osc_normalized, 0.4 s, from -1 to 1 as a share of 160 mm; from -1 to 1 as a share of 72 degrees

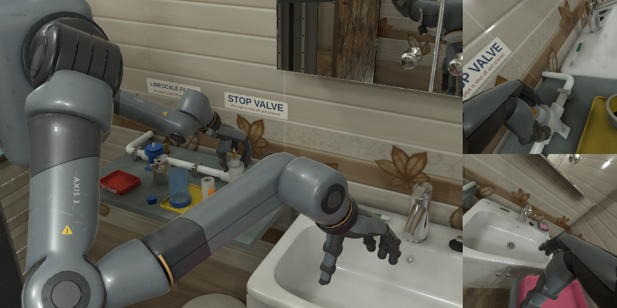R 389 -424 216, 0 1 -100, 100 0 0, 96, tips 17 -13 122, 29 106 123, 6 107 125, -18 107 121. L 569 184 69, 0 1 -100, -100 8 0, 38, tips 16 -18 123, 26 -74 125, 6 -73 124, -14 -43 56. Base. Camera -158 -917 819, 48 74 -48, 82 -57 -5

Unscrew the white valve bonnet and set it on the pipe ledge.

[0.000, 0.000, 0.000, 0.000, 0.000, 0.000, -1.00, 0.000, 0.000, 0.000, 0.000, 0.000, 0.000, 0.000, 0.000, 0.000, 0.000, 0.000, 0.000, 0.000, 0.006, 0.005, -0.001, -0.003, 0.636, 0.52, 0.004, -0.041, -0.016, 0.000, 0.019, -0.006, 0.000, 0.022, -0.009, 0.000, 0.000, 0.000, 0.000, 0.000, 0.000]
